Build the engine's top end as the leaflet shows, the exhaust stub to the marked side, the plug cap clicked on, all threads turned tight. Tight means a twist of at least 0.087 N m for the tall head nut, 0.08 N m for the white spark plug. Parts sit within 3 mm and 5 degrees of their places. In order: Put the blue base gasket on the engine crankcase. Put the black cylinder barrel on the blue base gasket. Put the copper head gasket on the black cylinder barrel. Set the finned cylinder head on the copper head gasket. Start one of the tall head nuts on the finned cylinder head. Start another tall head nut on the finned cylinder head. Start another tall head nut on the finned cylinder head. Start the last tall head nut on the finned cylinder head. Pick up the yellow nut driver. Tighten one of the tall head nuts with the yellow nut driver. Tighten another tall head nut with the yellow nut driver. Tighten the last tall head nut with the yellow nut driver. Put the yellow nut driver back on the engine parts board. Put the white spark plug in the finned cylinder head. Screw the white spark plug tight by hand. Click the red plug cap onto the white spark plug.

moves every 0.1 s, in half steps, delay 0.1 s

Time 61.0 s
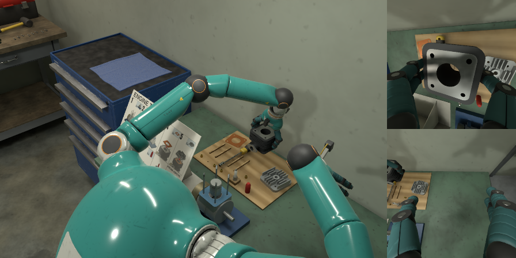C537 R593680427550571550571500430126t500425646i512574647m488574647e569647323 L570720519491594531557531424092t500557646i512448647m488448647e501650499

L442440418
L442442418e456454504
L442442418499496501500e461468510
L439442418e467476510
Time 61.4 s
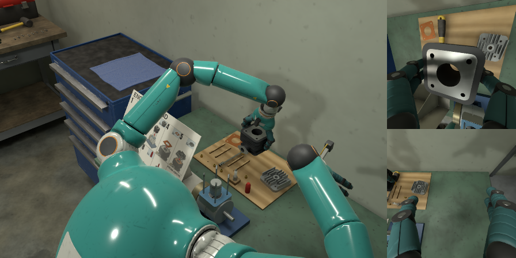C537 R592680427550571550571500430126t500425646i512574647m488574647e569647323 L558708503490594532558531425092t500557646i512448647m488448647e491636499

L441438417e469472502
L441442417499496501500e477478498
L441442417
L439452415500496503500
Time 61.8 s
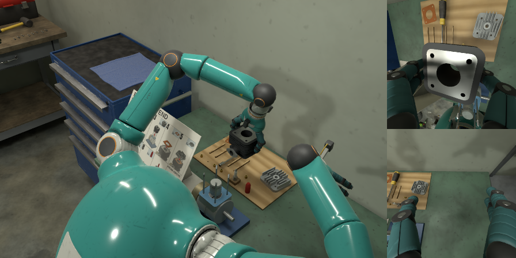C537 R592680427550571550571500430126t500425646i512574647m488574647e569647323 L545696486489594532560531426092t500557646i512448647m488448647e484631500

L436458413e488480486
L435468408499498501500e494488489
L435480408499496501500e502494489
L435488408e508492480
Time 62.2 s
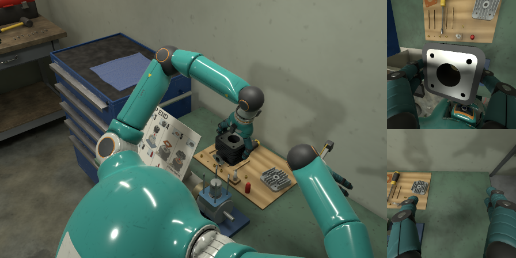C537 R592680427550571550571500430126t500425646i512574647m488574647e569647323 L531689468488594532561532427092t500557646i512448647m488448647e481626498

L438494411499498501500e516496479
L442494418499498501500e516494474
L456494438e516500479
L472494459499498501500e518508489
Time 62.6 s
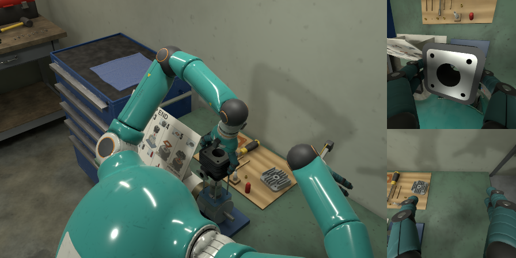C537 R592680427550571550571500430126t500425646i512574647m488574647e569647323 L518688450488594532562533429092t500557646i512448647m488448647e483625493

L488494481
hold
L500494497
hold
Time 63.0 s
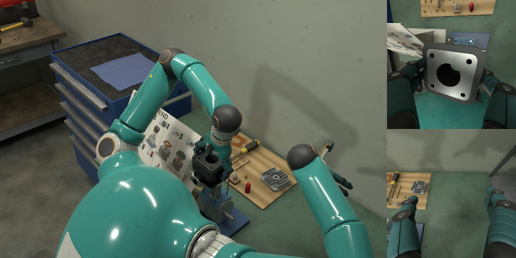C537 R592680427550571550571500430126t500425646i512574647m488574647e569647323 L514688445487594532563533429092t500557646i512448647m488448647e485626492

hold
hold
L503494503
L508494510
L514492518499498501500
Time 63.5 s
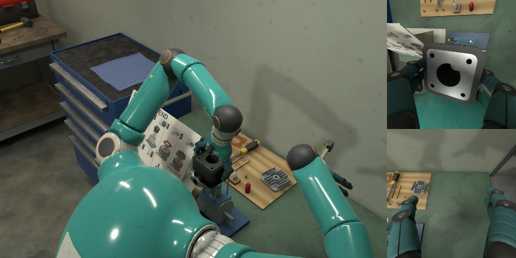C537 R592680427550571550571500430126t500425646i512574647m488574647e569647323 L514688445487594531563533429092t500557646i512448647m488448647e485626492

L520494523
L519500520499498499500
L513504515
L506502508
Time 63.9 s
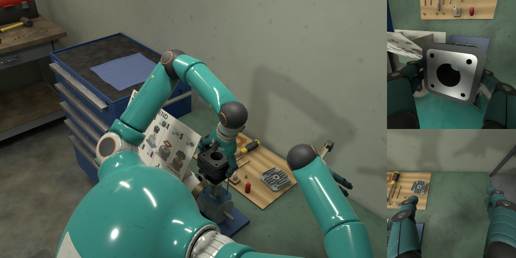C537 R592680427550571550571500430126t500425646i512574647m488574647e569647323 L518689450486594530564532430092t500557646i512448647m488448647e486628495

L501500501500500500500
hold
hold
hold
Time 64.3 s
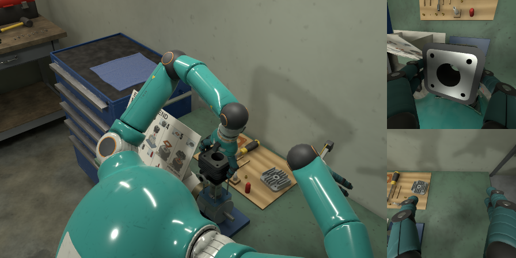C537 R592680427550571550571500430126t500425646i512574647m488574647e569647323 L518691450486594530564532430092t500557646i512448647m488448647e486629496

hold
L500494497
L500496497
L500498497
L499500499
L499502499
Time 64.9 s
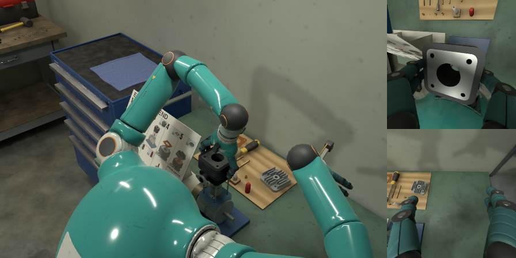C537 R592680427550571550571500430126t500425646i512574647m488574647e569647323 L518691450486594530564532430092t500557646i512448647m488448647e486629496

L500502497
L500500497
L501498499
L500496500
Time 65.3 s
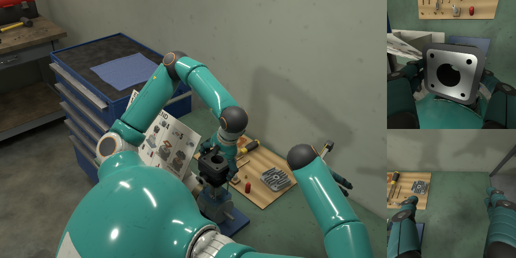C537 R592680427550571550571500430126t500425646i512574647m488574647e569647323 L518693450486594530564532430092t500557646i512448647m488448647e487630496

L499496499
hold
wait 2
L501496499
L501504499
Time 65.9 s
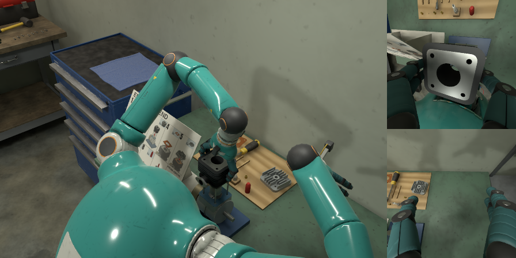C537 R592680427550571550571500430126t500425646i512574647m488574647e569647323 L518694450486594530564532430092t500557646i512448647m488448647e487630497

L500516497
L500526497
L500530497e511510499
L500532497e510508498
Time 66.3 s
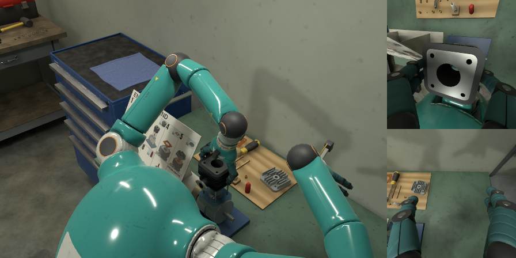C537 R592680427550571550571500430126t500425646i512574647m488574647e569647323 L518699450486594530564532430092t500557646i512448647m488448647e489632497

L501532496e511510499
L501534496e514514499
L501532496e513512498
L500528494e511510497
